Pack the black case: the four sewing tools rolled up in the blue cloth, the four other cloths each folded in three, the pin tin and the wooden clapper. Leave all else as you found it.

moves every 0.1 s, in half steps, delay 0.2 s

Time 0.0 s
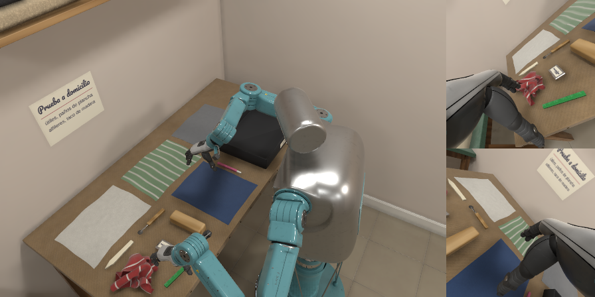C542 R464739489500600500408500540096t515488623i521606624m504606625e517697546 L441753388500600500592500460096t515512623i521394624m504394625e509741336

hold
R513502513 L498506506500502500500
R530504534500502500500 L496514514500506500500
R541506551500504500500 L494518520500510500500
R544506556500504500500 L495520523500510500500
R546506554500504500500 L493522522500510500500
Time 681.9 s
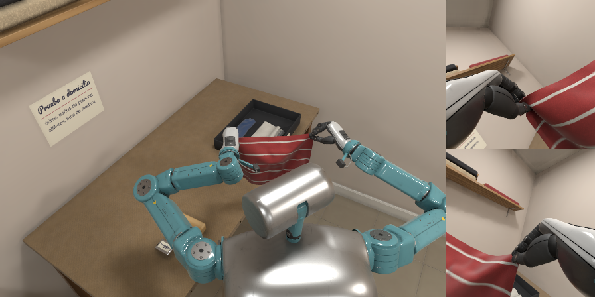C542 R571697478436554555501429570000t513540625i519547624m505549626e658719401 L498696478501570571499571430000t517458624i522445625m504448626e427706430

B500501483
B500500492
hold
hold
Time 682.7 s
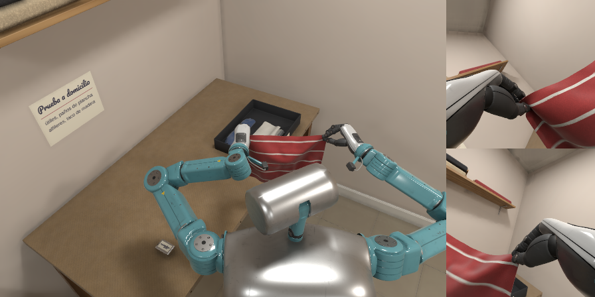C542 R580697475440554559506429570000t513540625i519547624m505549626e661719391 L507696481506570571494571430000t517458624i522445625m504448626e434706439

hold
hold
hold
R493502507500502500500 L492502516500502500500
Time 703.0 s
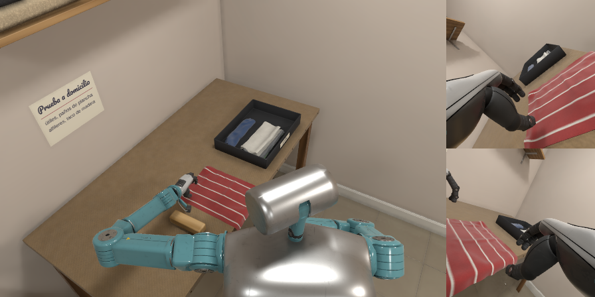C542 R521772462470583547509453588047t515516624i521578626m504577626e604761415 L452773488516590541467545417045t515483624i521423625m504423625e399720389

R549502513499502490500t500498500i500502500m500502500e539482502 L581502479503488499500t500502500i500498500m500498500
R548504510499502490500i500501500 L582504478503490499500
R549504509501504491500t500498500i500501500m500502500 L585504477503490499500t500502500m500498500e541578522
R552504508502506489500i500501500 L585504477501490498500e550580526
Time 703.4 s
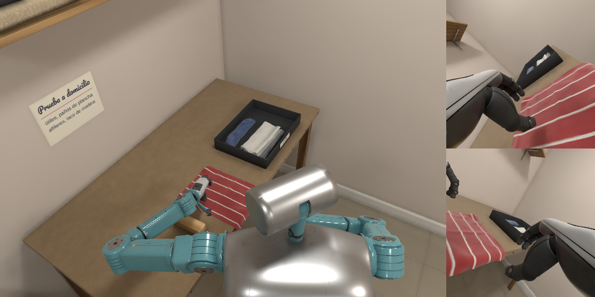C542 R533772465477585547506453588050t515514624i521580626m504580626e613758415 L468773484513589544474546415049t515485624i522421625m504421625e403734390

R553502507501506488500i500502500 L582504478500490500500t500502500i500498500m500498500e560582525
R554504505501506488500t500499500 L579504478502490501500m500499500e568580524
R555504503501508488500t500499500m500501500 L578502480503490499500t500502500m500499500e573574524
R554504502501508488500t500499500 L575504480503490499500t500501500m500499500e577566522
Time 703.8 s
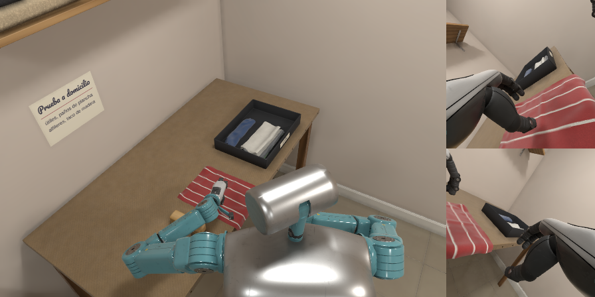C542 R544773467485586549506452587053t515513624i521581626m504581626e621756414 L486774479510588546481547414052t515487624i522420625m504419625e413751395

R551504503501508488500t500498500i500501500m500502500 L570504482500490500500t500502500i500498500m500498500
R548502500501506488500 L564502483500492500500t500501500
R546504499502506489500i500502500 L559502484502492501500t500502500
R540504500501506491500 L552502487502494501500m500499500
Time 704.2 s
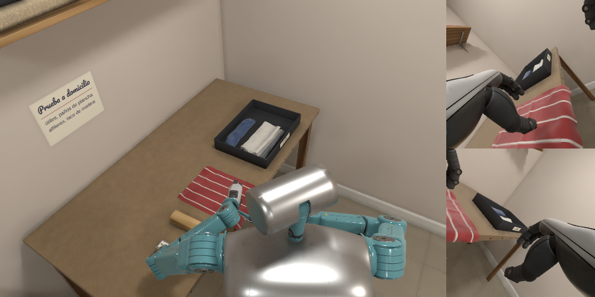C542 R556774467495587550507451587056t515511624i521582626m504582625e628754411 L501774475507587548488549413056t515489624i522418625m504418625e429765399

R534504499500506493500t500498500i500502500m500501500e519488493 L545502487500494500500t500502500i500498500m500498500
R527502499499504494500 L535502490500496500500
R519500501501502496500 L526502493
R509500501 L511502498500498500500
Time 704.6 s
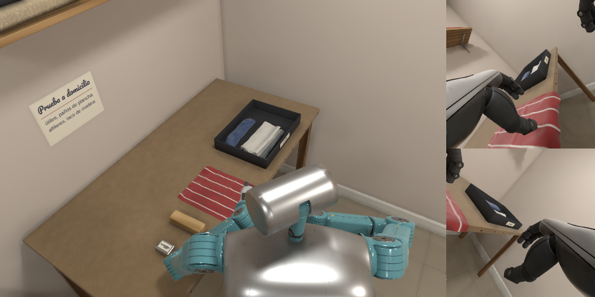C542 R564775467503586550507450586059t515510624i521584626m504583625e633752409 L511775472505587549492549413059t515490624i522416625m504416625e442772401

hold
L500500500
hold
B500499502
B501495508
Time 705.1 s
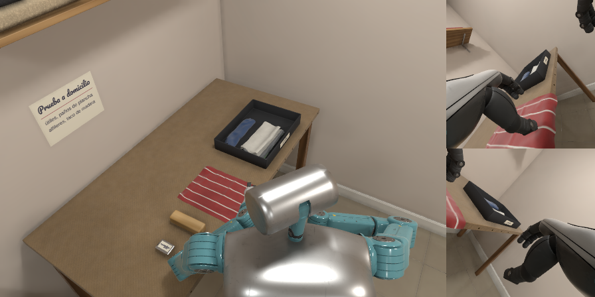C542 R566775467504586550507449586060t515509624i521584626m504584625e635751408 L513775471504587549493549413060t515491624i522415625m504415625e446774401

B503489517
B506482526
B508476535
B509471544
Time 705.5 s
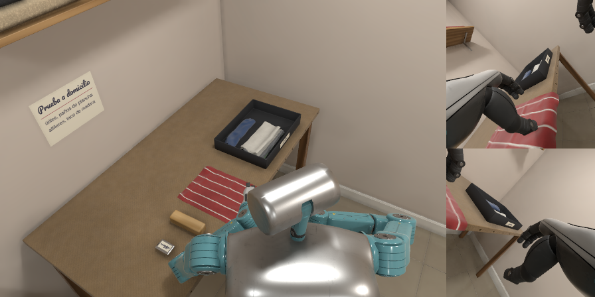C542 R565775469502586551504449586060t515509624i521584626m504584625e635751411 L512775471502587549496549413060t515491624i522415625m504415625e447774399

B511467552
B513462558
B515458564
B516455570
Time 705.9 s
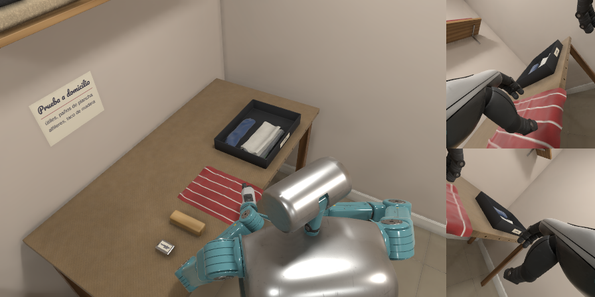C542 R561775476495586550491449586060t515509624i521584626m504584625e639751427 L509775471496587549508549413060t515491624i522415625m504415625e454774392

B517452574
B518450577
B519448580
B519448581
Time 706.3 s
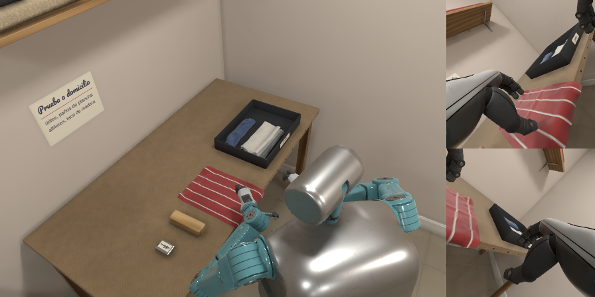C542 R553775486485586548473449582060t515509624i521584626m504584625e640751454 L503775470485587547527549417060t515491624i522415625m504415625e466774381

B519448580
B519449579
B518450577
B517453574
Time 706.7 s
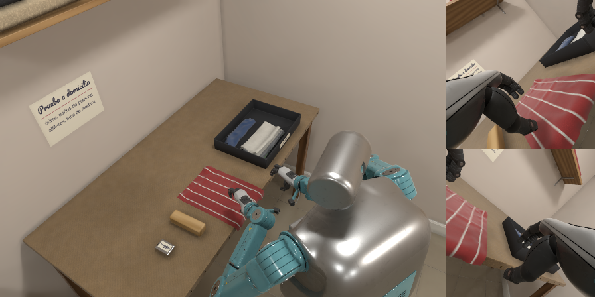C542 R542775495473586543454449573060t515509624i521584626m504584625e634751485 L498775467474587542546549426060t515491624i522415625m504415625e483774372

B516456569
B514459564
B512462558
B511467550
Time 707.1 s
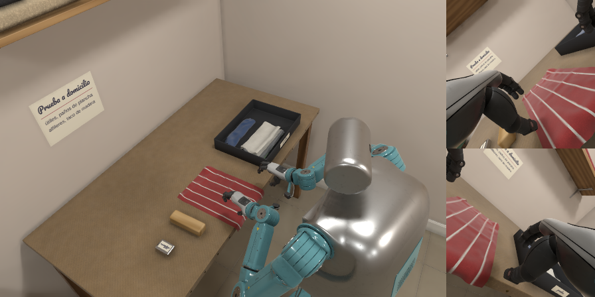C542 R530775501465586536439449561060t515509624i521584626m504584625e622751512 L493775463466587535561549438060t515491624i522415625m504415625e501774367

B509472542
B507478534
B505484526
L501500498 B503489516
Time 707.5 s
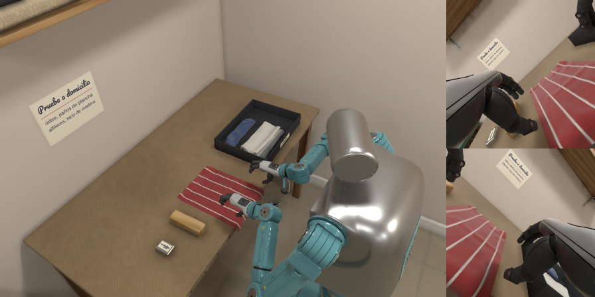C542 R522775503460586530431450552060t515509624i521584626m504584625e610751528 L491775461461587530570549447060t515491624i522415625m504415625e513774367

B501495507
hold
hold
hold
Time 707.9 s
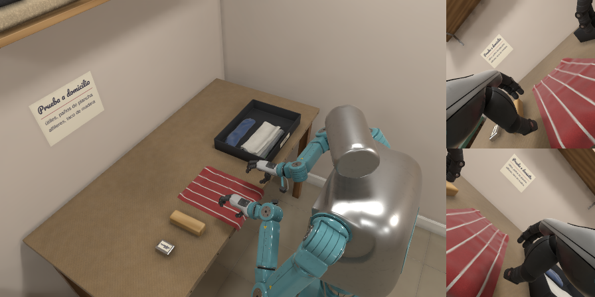C542 R520775503458586529429450549060t515509624i521584626m504584625e605751533 L491775460460587528572549450060t515491624i522415625m504415625e518774367

hold
R507504497501500503500 L507504497501500503500
R514510490502500504500 L514510493504500505500
R520514487504500505500 L521514490506500506500
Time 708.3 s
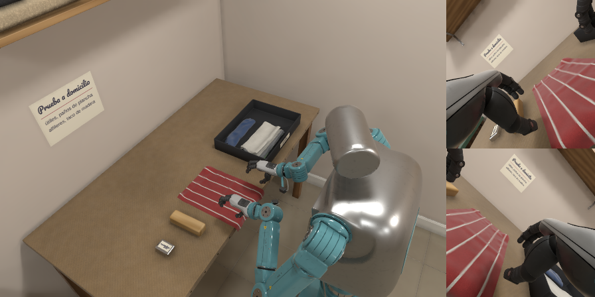C542 R520775503458586529429449549060t515509624i521584626m504584625e606751533 L491775460459587528572549450060t515491624i522415625m504415625e518774367

R523518487506500506500 L522516488504500508500
R523518487506500509500 L524518489504500508500
R524522485504500508500 L527520489506500509500
R524522485504502508500 L527522489506500509500
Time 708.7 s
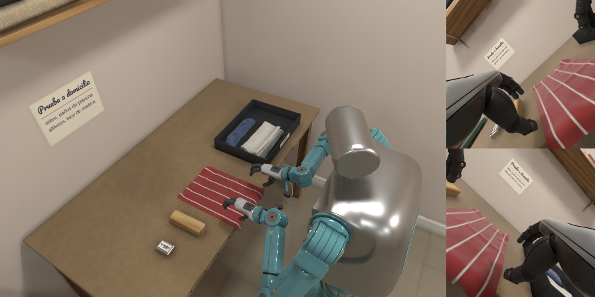C542 R524778501455583531431445547060t515509624i521584626m504584625e608754532 L495778458455584531569554452060t515491624i522415625m504415625e521775363

R523524487506502509500 L522524488506500509500
R520526487506500509500e513512492 L518524491506500509500
R516526491506500509500 L516526491508500510500
R512530493506500509500 L512530493507500512500
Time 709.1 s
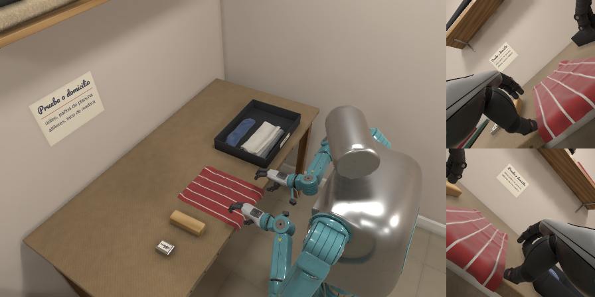C542 R529782498450579535435439545060t515509624i521584626m504584625e612758530 L500782455450579535565561455060t515491624i522415625m504415625e527776357

R509536494508500510500 L509536494507500512500e511500483
R506540494508500510500 L508540496508500510500e509500487
R506544494507500512500 L505546496508500510500e512500489
R506546494507500512500 L505546496507500512500e513502494
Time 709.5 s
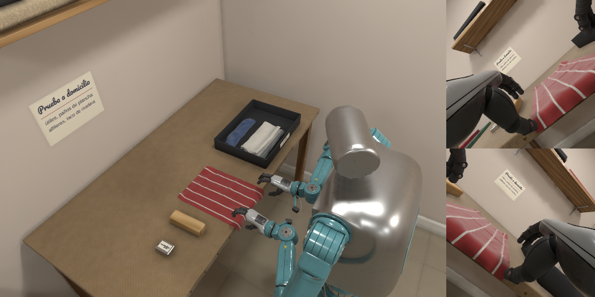C542 R531789496444573539440432542060t515509624i521584626m504584625e615761527 L502789454444573539560568458060t515491624i522415625m504415625e530777353

R505544496508500510500 L507544497507500512500e511502498
R504536498506500509500 L505536496506500509500
R504528498504500508500 L502528497506500506500
R503516499 L501516498
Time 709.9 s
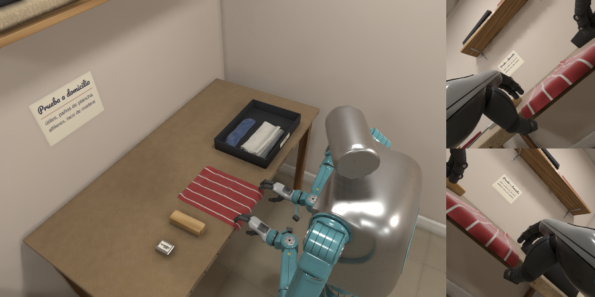C542 R532798496439566543445425538060t515509624i521584626m504584625e616765524 L503798454438566542554575462060t515491624i522415625m504415625e533777352

hold
hold
hold
R492500504 L492500504
R483500511 L485500512
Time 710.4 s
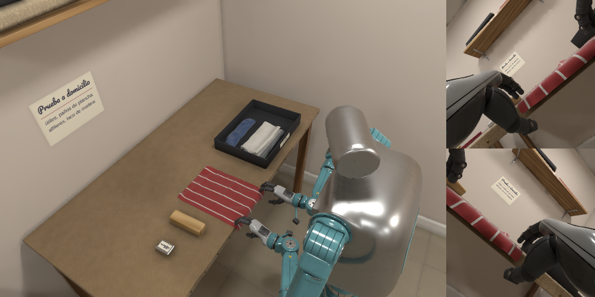C542 R532801495437564544447423537060t515509624i521584626m504584625e616766522 L503801453437564544553577464060t515491624i522415625m504415625e534777352

R477500513 L478500514
R475500517 L475500517
R475500517 L475500517
R476498515e483492508 L477498516
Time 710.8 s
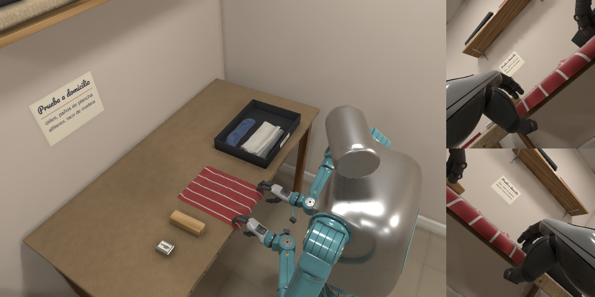C542 R529801498437564544447423537060t515509624i521584626m504584625e615766522 L500801456437564543553577464060t515491624i522415625m504415625e533777353

R481498511 L482500512
R487500508t500502500i500498500m500498500 L487500508t500498500i499503500m500502500
R495500504t501505500 Lt500496500m500501500
R499498502t500503500 L500498500t500498500i500502500m500502500
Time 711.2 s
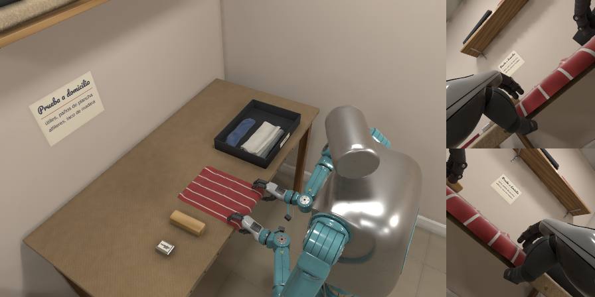C542 R524801501437564544447423537060t515509624i521584626m504584625e612764523 L495801459437564543553577464060t515491624i522415625m504415625e531778356

R501496498t500502500 L501496498t500498500i500501500
R503496499t500505500i500496500m500497500 L502496497t500494500i500504500m500503500
R504496498t500504500i500495500m500496500 L504496498t500496500m500505500
R504494498t500504500i500495500m500495500 L504494498i500502500m500502500
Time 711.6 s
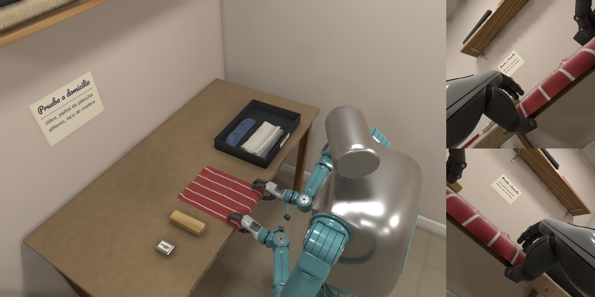C542 R524800501437564544447423537054t515513624i521582626m504582625e612764524 L495800459437564544553577464055t515488624i521418625m504417625e530778356

R504494498t500500501i500499500m500499500 L504494498t501494499i500505499m500503499
R504496498t500505500i500497500m500498500 L504496498t500496500i500505500m500504500
R505496496t500501500m500497500 L504496498t500496500m500505500
R505496496t500505500i500494500m500495500 L505496496t500497500i500504500m500504500
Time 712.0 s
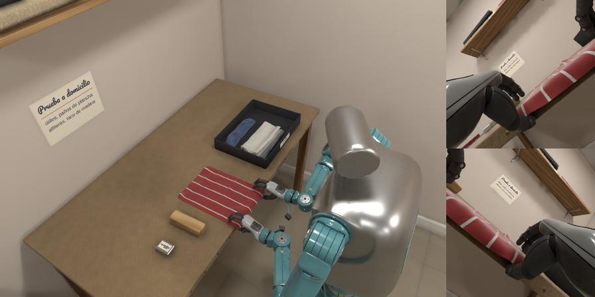C542 R525799500437564544447423537046t515516625i521578626m504578626e613764524 L496799458437564544553577464044t515482624i521424625m504422625e531778356

R504496498t500504500i500494500m500495500 L505496496t500497500i500504500m500505500
R504498498i500498500m500499500 L505496496t500499500i500501500m500501500
R505498496t500508499i500495499m500497499 L504498498t500494499i500503500m500502500
R505496496t500504500i500494500m500495500 L504498498t500497500i500504500m500504500
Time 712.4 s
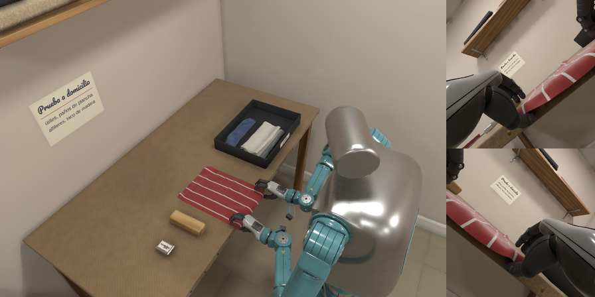C542 R526798500437564544447423537035t515522625i521571626m504572625e613764524 L497798458437564544553577464035t515478624i521429625m504428625e531778355

R507496497t500504500 L505498496t500497500
R507498497t500503500i500496500m500495500 L505498496t500498500i500504500m500505500
R505498496t500504500i500497500m500495500 L505496496t500497500i500504500m500505500
R505498496t500502499i500497499m500499499 L504496498t500497500i500504500m500505500
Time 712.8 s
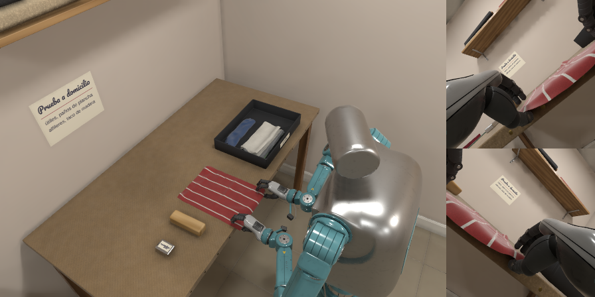C542 R527798499437564544447423537025t515527624i521566626m504568625e614764524 L498798457437564544553577464027t516474624i521432625m504431625e531777354

R505498496t500506498i500494498m500498499 L504498498t499497500i500504500m500505500
R505500496t499503500i500495500m500495500 L505500496t499497500i500504500m500505500
R505500496i500498501m500497501 L505500496t500497500i500504500m500504500
R505498496t500501501i500498501m500496501 L505498496t500497500i500504500m500505500
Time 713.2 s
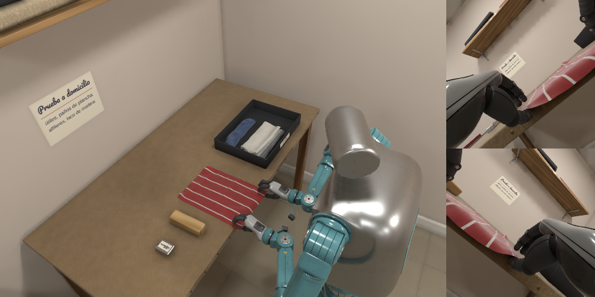C542 R528797498437564544447423537015t516532623i521560624m504564624e614764524 L499797456437564544553577464018t515471624i521438625m504438625e532777354

R505498496t500503500i500497500m500495500 L505498496t500496500i500504500
Rt500504500 L504500498
R501500498t500501500i500499500m500499500 L503500499t500496500
Rt500504499i500496499m500499499 Lt500500501
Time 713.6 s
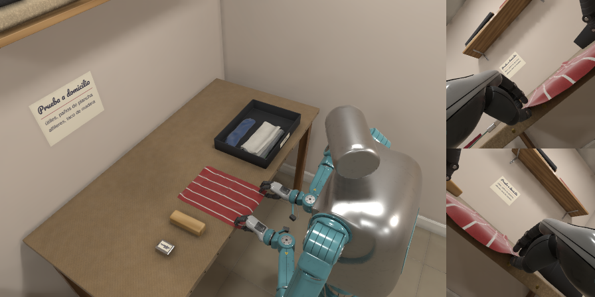C542 R529797497437564544447423537009t515534624i521557625m504558625e615765524 L500797455437564543553577464009t515467624i521442625m504443625e532777353

Rt501509498i499493498m500497499 Lt500497499i500503499m500502499
R503500499t501512496i499492497m500496498 Lt500498500i500501500m500502500
Rm500496499 L501500498t500495500i500504500m500504500
Rt501509497i500493498 Lm500504501
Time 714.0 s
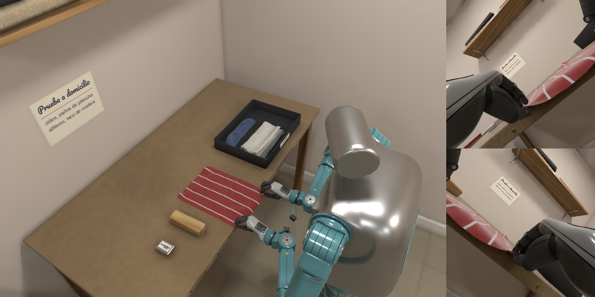C542 R529797497437564544447423537000t515539623i521553624m504555624e615765523 L500797455437564544553577464004t515464624i521445625m504444625e532777353

Lt500496500i500504500m500505500
Lt500495500i500505500m500505500
Rt501509497i499493497m501498499 Lt500493499i500505499m500506499
Lt500494499i500506498m500503499
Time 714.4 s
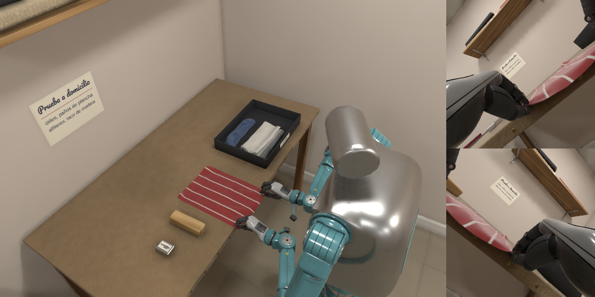C542 R529797497437564544447423537000t515540623i521553625m504553624e615765524 L500797455437564544553577464000t515462625i521447626m504448626e533777353

Lt500490497i500506498m501504498
Lt501485495i499509497m501505497
Ri500492497 Lt501481494i498511496m501506497
hold
Lm500506497
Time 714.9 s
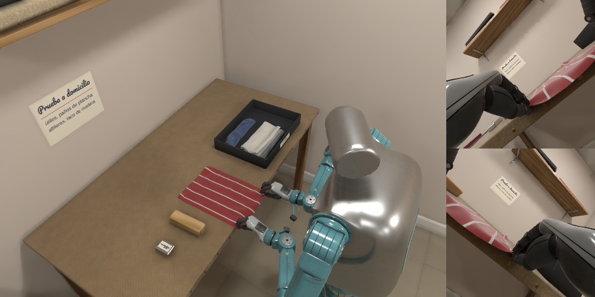C542 R529797497437564544447423537000t515541623i521553625m505552624e615765524 L500797455437564544553577464000t515462626i522448626m504450626e533777353

hold
hold
hold
Lt502481493
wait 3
Lm501506497
hold
R499496502 L499496502
R496488502 L498488503i500512496
R492480504 L494480506
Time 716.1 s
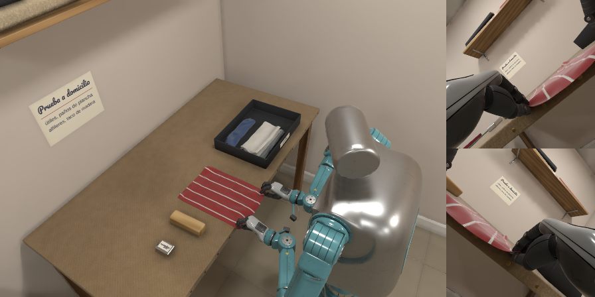C542 R529797497437564544447423537000t515541623i522553625m505552624e615765524 L500797455437564544553577464000t515462626i520448626m504450626e533777353

R491474506e492486512 L489476505e485496504
R490470508 L488470507
R489468509 L487466508m500506497
R486466510 L484464509
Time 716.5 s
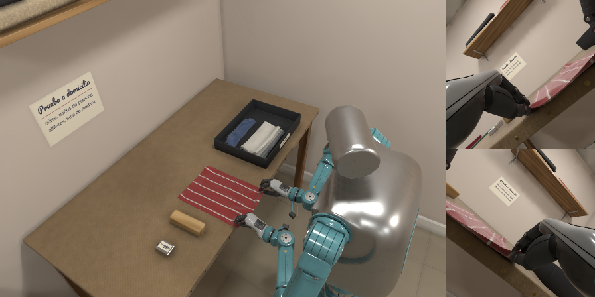C542 R528792498437564544447423537000t515541623i522553625m505552624e614763525 L499793456437564544553577464000t515463626i522450626m504451626e531777353

R482462512 L483464511
R478460514 L480460513m501506497
R476456518e485478516 L475456517
R472454520e481476518 L472452520
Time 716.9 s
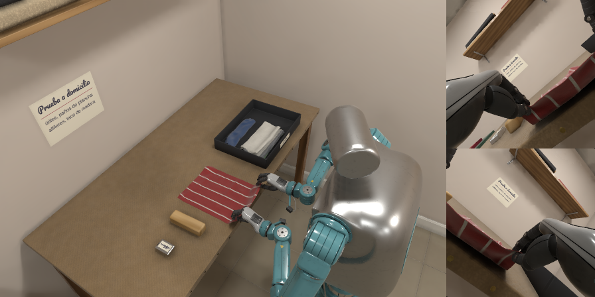C542 R524785501437564544447423537000t515541623i522553625m505552624e613761527 L495785458437564543553577464000t515463626i522450625m504451626e529776355

R467450521e482476517 L468450522
R467448521e482476517 L466448523
R466444523 L466446523
R465444524 L466444523e463488533
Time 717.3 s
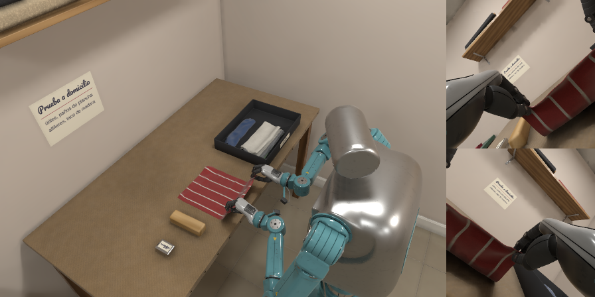C542 R518775505437564544447423537000t515541623i522553625m505552624e609756531 L489775463437564543553577464000t516463626i522450625m504451626e524776360

R465444524 L465442524e462484535
R466442523 L466442523e464484536
R470442521 L470444521e470484535
R473444518 L471444519e471482533
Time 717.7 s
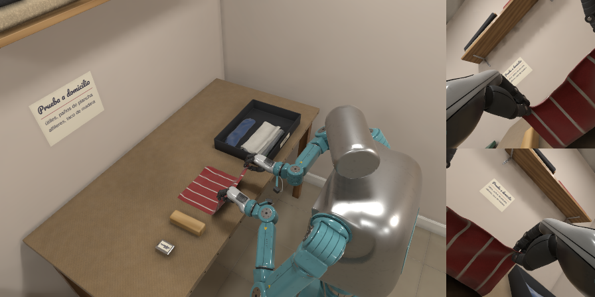C542 R511763510437564544447423537000t515541623i522553625m505552624e605750534 L482763468437564544553577464000t516463626i522450625m504451626e517773367

R476444515 L476444518e472480532
R480444513 L480444513
R482444512 L483444511
R486446510 L486446510
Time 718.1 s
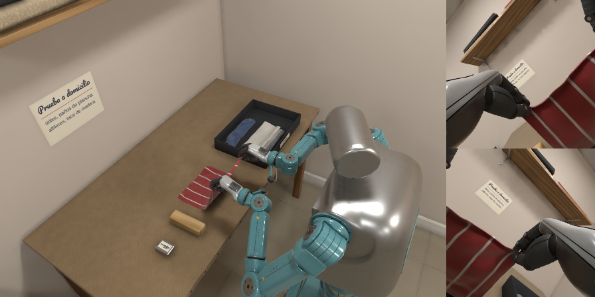C542 R505751514437564544447423537000t515541623i522553625m505552624e601744536 L476751472437564543553577464000t516463626i522450625m504451626e510770374

R486446510e484470509 L486446510
R487446508e483466511 L487446508
R487444508 L487444508
R487444508 L488444507
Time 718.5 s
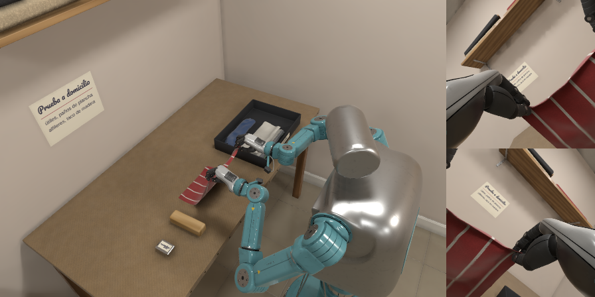C542 R502739516437564544447423537000t515541623i522553625m505552624e598739538 L473739474437564543553577464000t516463626i522450625m504451626e506766381

R490444508 L488444507
R491446506 L491446506e477468528
R491446506 L491444506
R494444506 L494444506
